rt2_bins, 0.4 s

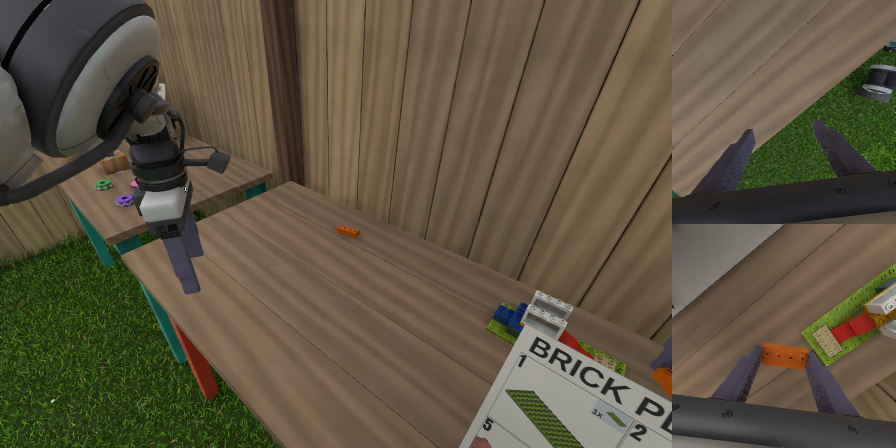R 453 -460 109, 0 0 -100, 99 13 0, 62. L 551 305 178, 0 0 -100, -93 -38 0, 86. Base. Camera 158 9 553, 83 9 -56, 11 -99 0

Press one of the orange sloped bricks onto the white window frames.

0 176 161 150 129 128 62 150 128 128 128 128 128 128 83 128 128 128
